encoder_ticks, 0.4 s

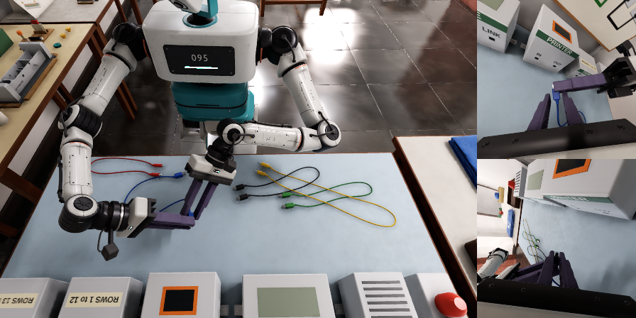R joints 73 19 -64 53 114 -83 14, 557 0 901, -20 74 -64, 17 -62 -77, 13. L joints 56 30 -63 118 34 -74 102, 528 1 898, 63 -41 -66, 19 -74 64, 30. Torso joints 298. Base. Camera 781 160 1544, -57 -5 -82, -7 100 -1
2882,2260,1317,2650,3343,1104,2202,13,2682,2384,1333,3393,2431,1203,3206,30,298,0,0,2048

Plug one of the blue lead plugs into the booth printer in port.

2882,2260,1317,2650,3343,1104,2202,30,2682,2384,1333,3393,2432,1203,3205,0,298,0,0,2048
